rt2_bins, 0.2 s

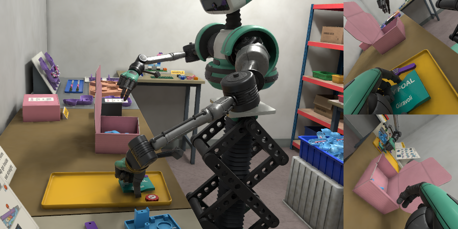R 446 -209 140, 39 26 -88, 15 93 34, 50, tips 15 14 124, 24 79 125, 7 80 126, -10 40 67, -21 39 59. L 452 443 7, 2 -20 -98, -16 97 -20, 38, tips 16 -16 107, 22 -94 126, 6 -44 74, -10 -40 65, -22 -40 59. Base. Camera 546 1434 495, -18 -95 -25, -98 17 6

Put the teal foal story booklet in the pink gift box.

0 128 128 128 128 128 128 122 128 128 128 128 128 128 128 128 128 128 128 128 128 128 128 128 128 133 128 128 128 200 128 128 128 128 128 128 128 128 128 128 128 128 128 128 128 128 128 128
